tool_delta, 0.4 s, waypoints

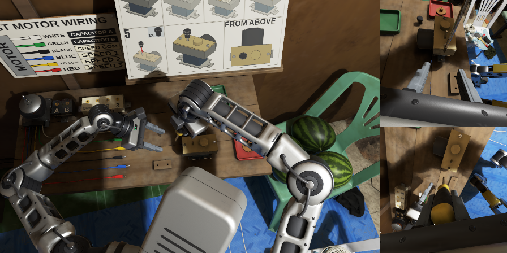R -20 834 379, -17 98 10, 58 18 -79, 29. L -97 972 393, 73 68 -5, -8 0 -100, 52. Base. Camera 1860, 0 91 41, 100 0 0

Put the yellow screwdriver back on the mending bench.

R494508507514490467490 L500500500500499499500 B500500500
